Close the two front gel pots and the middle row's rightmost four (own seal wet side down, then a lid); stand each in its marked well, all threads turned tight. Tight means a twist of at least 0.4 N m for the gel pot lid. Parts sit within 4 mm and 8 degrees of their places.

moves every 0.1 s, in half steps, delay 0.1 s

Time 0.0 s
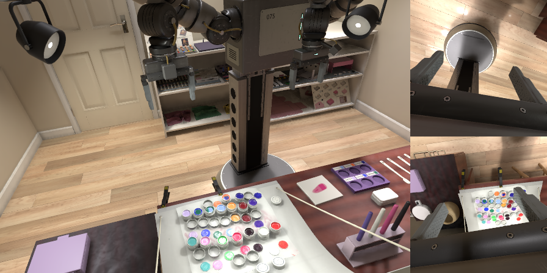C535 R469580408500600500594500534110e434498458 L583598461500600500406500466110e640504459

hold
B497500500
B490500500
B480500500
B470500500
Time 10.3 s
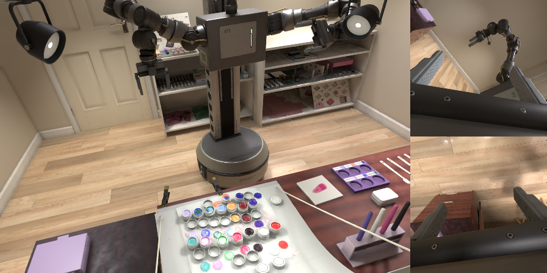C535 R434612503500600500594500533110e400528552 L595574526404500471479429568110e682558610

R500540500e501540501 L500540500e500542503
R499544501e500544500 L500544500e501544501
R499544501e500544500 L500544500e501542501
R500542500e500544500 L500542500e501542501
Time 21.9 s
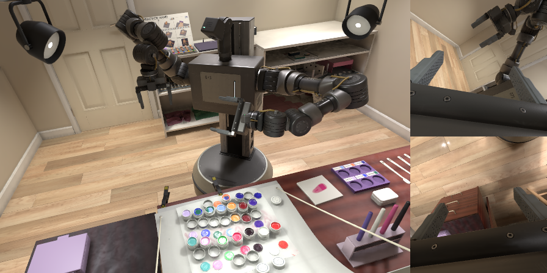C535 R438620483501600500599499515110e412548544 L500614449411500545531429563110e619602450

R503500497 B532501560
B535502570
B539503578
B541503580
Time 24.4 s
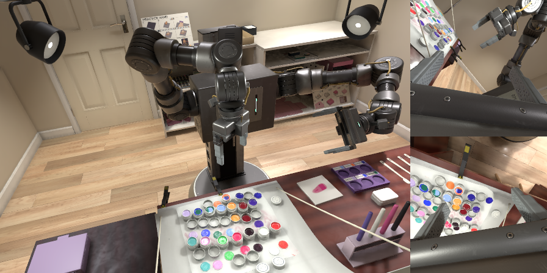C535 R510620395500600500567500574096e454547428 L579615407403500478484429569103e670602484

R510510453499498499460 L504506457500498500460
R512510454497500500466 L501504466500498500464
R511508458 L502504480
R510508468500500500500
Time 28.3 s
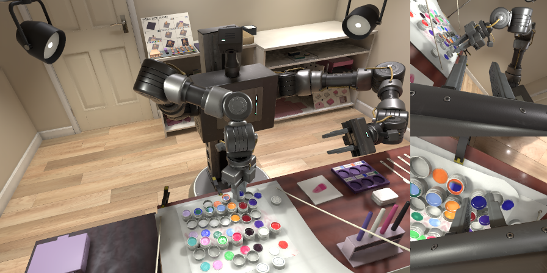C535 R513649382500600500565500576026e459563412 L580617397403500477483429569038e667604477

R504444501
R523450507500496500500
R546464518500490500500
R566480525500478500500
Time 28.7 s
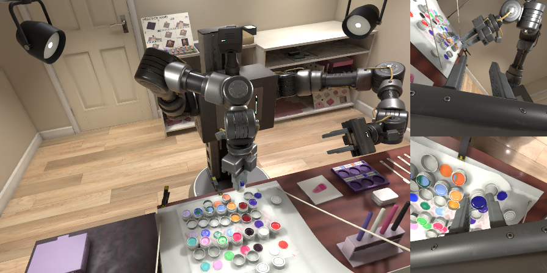C535 R515638382500600500564500576026e461557417 L579617397403500477483429569038e667604477

R576494529500468500500
R579500532500462500500e566494517
R581500530500460500500e568494521
R579500532500460500500e569496522
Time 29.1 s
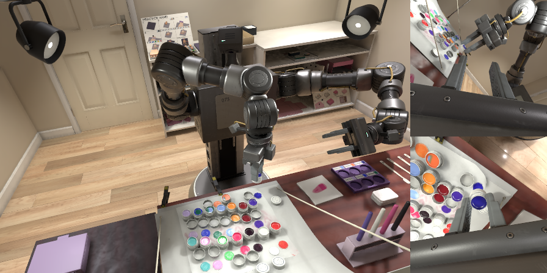C535 R529636388500600500548500588026e473556420 L580617397403500477483429569038e667604477

R581502530499460499500
R581504530499460499500
R576512529500464500500
R566534525500476500500
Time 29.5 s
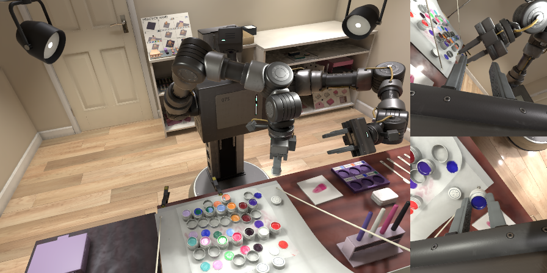C535 R545636394500600500522500598026e487556424 L580617397403500477483429569038e667604477

R550558519
R526566510
R510562504
R500548500
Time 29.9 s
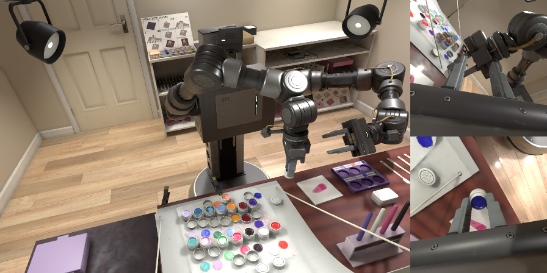C535 R556646398499600500511500599026e497562423 L580617397403500477483429569038e667604477

R500534500
R500516500
R499506501500500500508
hold
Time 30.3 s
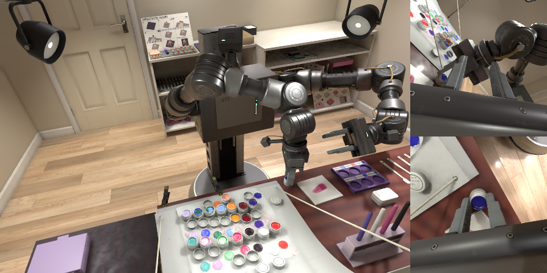C535 R556654398500600500512500599026e497566420 L580617397403500477483429569038e667604477

hold
R500500500
hold
hold
R500486500e499488510
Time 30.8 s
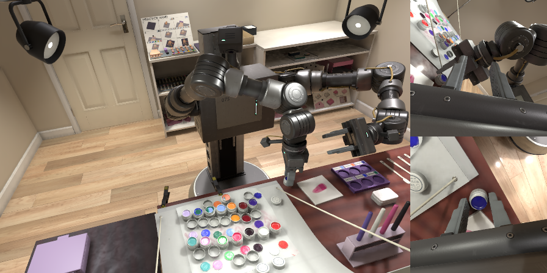C535 R556654398500600500512500599034e497566420 L580617397403500477483429569038e667604477

R500470500e498480517
R500448500e497472524
R494436497500498500500e493468526
R470452486500492500500e472472513
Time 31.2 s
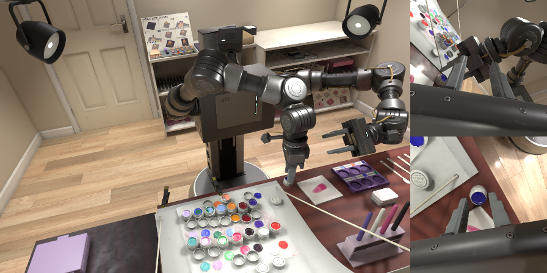C535 R556648398500600500512500599034e497563422 L580617397403500477483429569038e667604477

R439480472500484500497e449478494
R416498462501472499500e431480486
R406500455500464500500e426482487
R412506460500462500500e433488488
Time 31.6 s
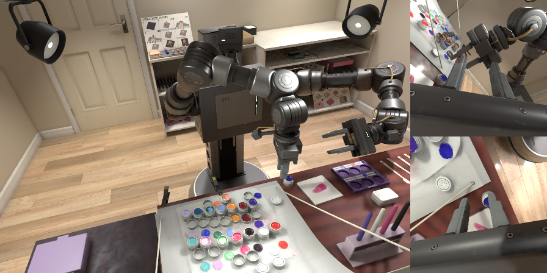C535 R546642393500600500501500600031e488557423 L580617397403500477483429569038e667604477

R428514467500468500500
R452526478501478501500e465510479
R477534490500488500500e480524471
R493524496e492520479
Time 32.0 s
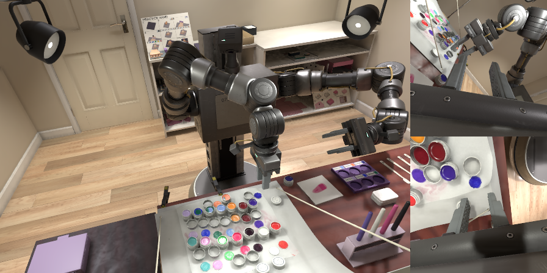C535 R531645386501600500479500598031e476557419 L579617397403500477483429569038e667604477

R499510499
hold
hold
hold
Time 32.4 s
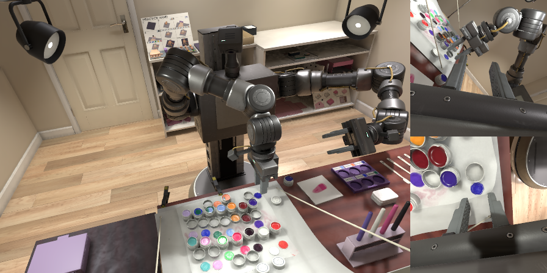C535 R530648386501600500477500597031e475559417 L580617397403500477483429569038e667604477

R499518499
R499534499
R499538499
R500530500
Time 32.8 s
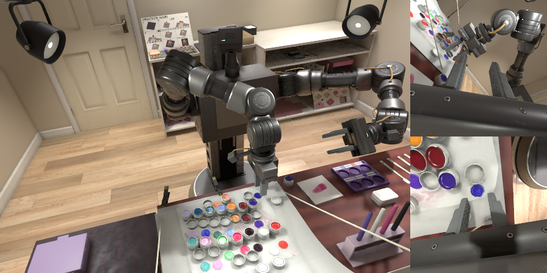C535 R530651386501600500477500597031e475561415 L580617397403500477483429569038e667604477

R500520503
R501512501
R500506500
hold
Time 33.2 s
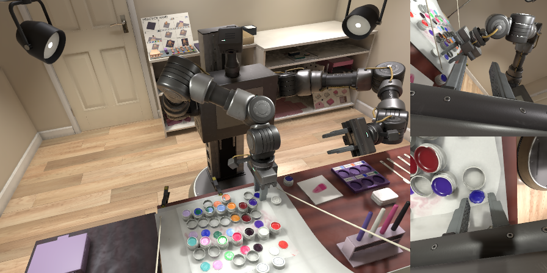C535 R530656386501600500477500597031e475564413 L580617397403500477483429569038e667604477

hold
R497502500
R496502499
R494504497
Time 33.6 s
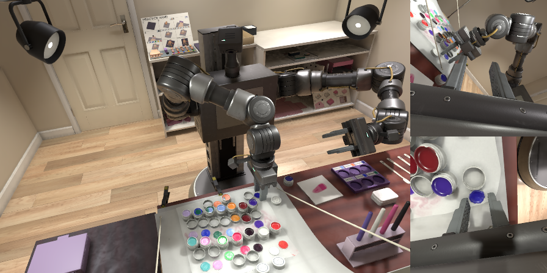C535 R530656386501600500477500597031e475564413 L580617397403500477483429569038e667604477

R493504499
hold
R496504499
hold
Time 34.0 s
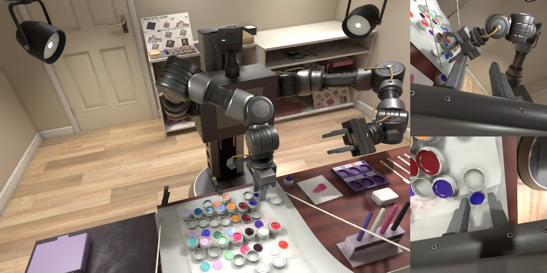C535 R529656386501600500477500597031e474564413 L580617397403500477483429569038e667604477

hold
R499504499500500500492
hold
hold
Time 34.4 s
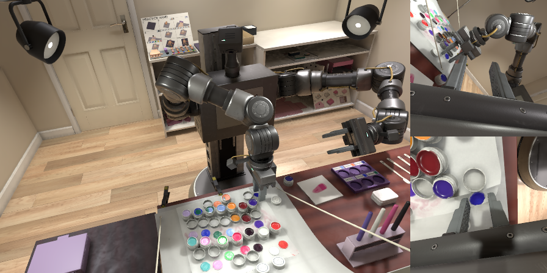C535 R529656386501600500477500597030e474564413 L580617397403500477483429569038e667604477

hold
hold
hold
hold
hold
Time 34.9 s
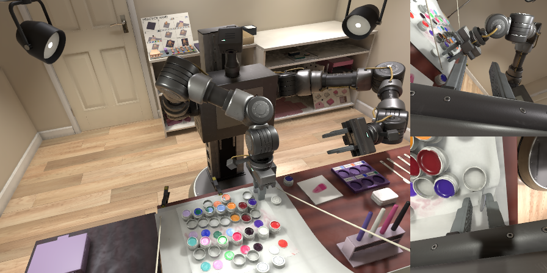C535 R529656386501600500477500597023e474564413 L580617397403500477483429569038e667604477

R497500500
R497498500
R499496499
R500494500
R500494500
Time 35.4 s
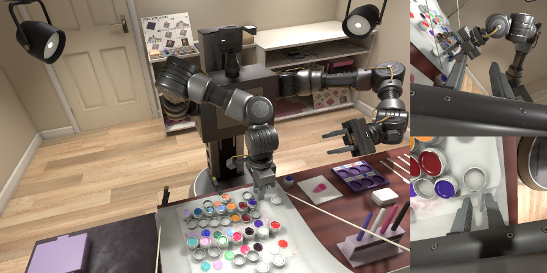C535 R529656386501600500477500597023e474563413 L579617397403500477483429569038e667604477

R500496500500500500508
hold
hold
hold
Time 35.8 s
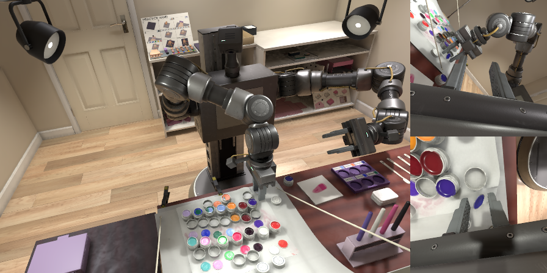C535 R529655385501600500477500597031e474563413 L580617397403500477483429569038e667604477

hold
hold
R501484499
R503468497
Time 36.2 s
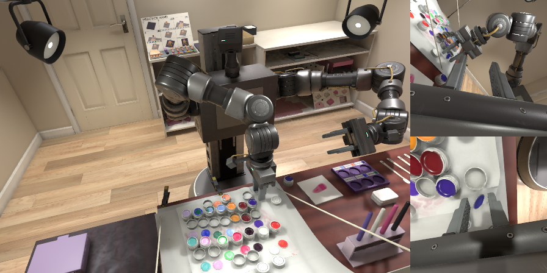C535 R529655385501600500477500597031e474563413 L580617397403500477483429569038e667604477

R504462496
R503470497
R503484497
hold
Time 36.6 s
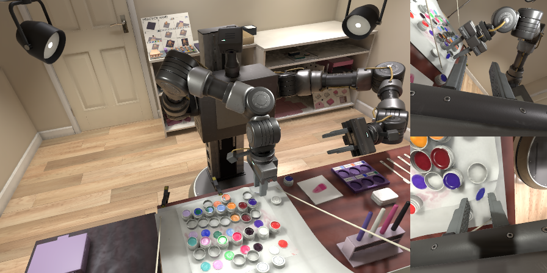C535 R530649385501600500477500597031e474560416 L580617397403500477483429569038e667604477

R500500500
hold
hold
R497500503494476513500
R496500504487452523500
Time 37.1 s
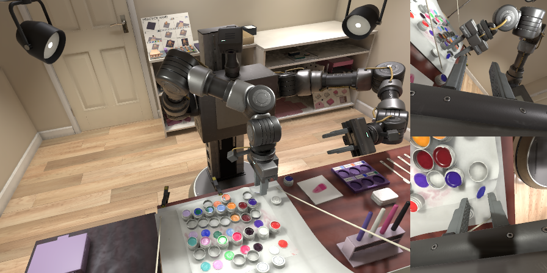C535 R530648385500600500476500597031e475560416 L579617397403500477483429569038e667604477

R497500506484438529500e564484534
R497498506484438529500e554494524
R497500503486440528500
R497498503484438529500e544494529
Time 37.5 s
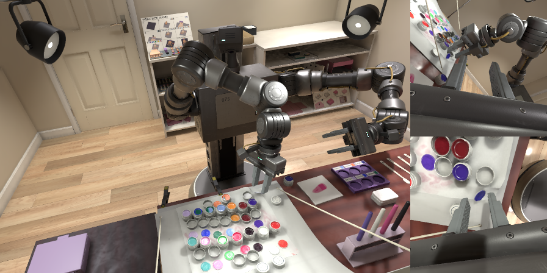C535 R529648386484598486438501578031e485557422 L580617397403500477483429569038e667604477

R499498504484438529500
R502498504484440529500
R500498503484440529500e528492523
R500498503484440529500e519498512
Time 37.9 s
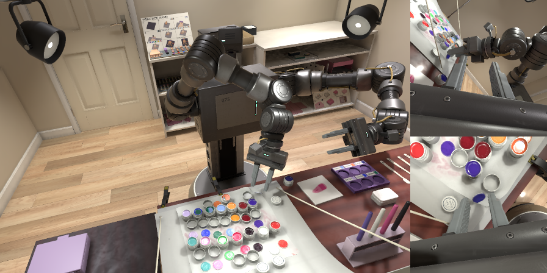C535 R529648386475591466411492545031e493555428 L580617397403500477483429569038e667605477

R503498503486438528500
R504498501486442528500
R504504504490458520500
R502512504495474512500
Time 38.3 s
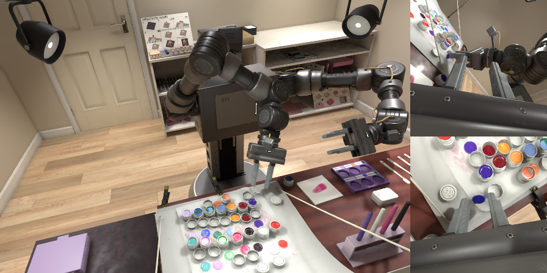C535 R530647387476581447403477508031e497554432 L580617397403500477483429569038e667604477

R499514501
hold
R500500500
hold
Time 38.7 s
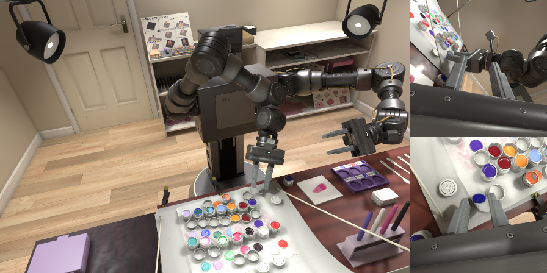C535 R530649387478580444404474501031e498554433 L579617397403500477483429569038e667604477

hold
R498510493497504497500
R495520487496506496500
R495522485
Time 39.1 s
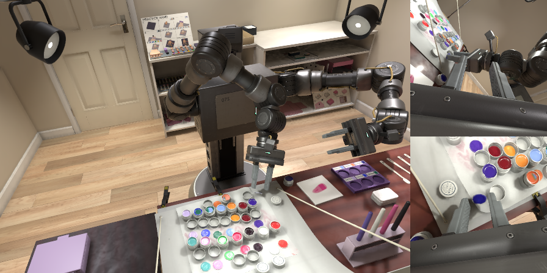C535 R530650386478580444403475503031e499555432 L579617397403500477483429569038e667604477

R495516487499502499500e496516480
R495508493
hold
hold
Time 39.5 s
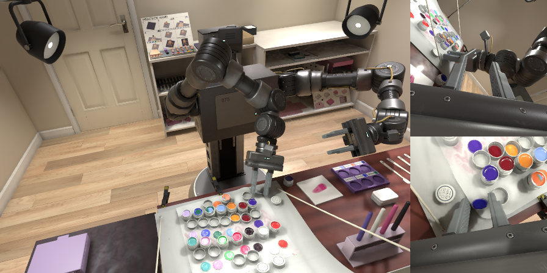C535 R529653384478579443403476504031e499558429 L580617397403500477483429569038e667605477

hold
R500500500500500500493
hold
hold
hold
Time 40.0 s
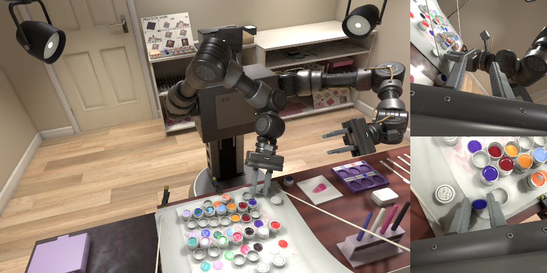C535 R529653384477579443403476504026e498558429 L580617397403500477483429569038e667604477

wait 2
R500498500
R500496497
R500494494
R501492493
R501488493
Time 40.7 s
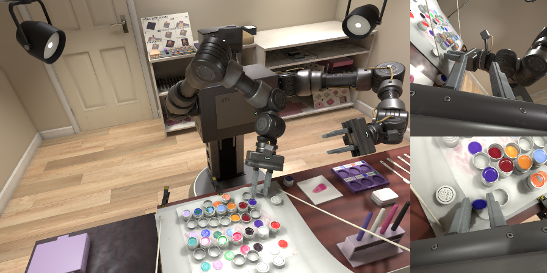C535 R529653383477579443403476504026e498558429 L580617397403500477483429569038e667604477

R501486493
R500480494
R500476497
R500482497
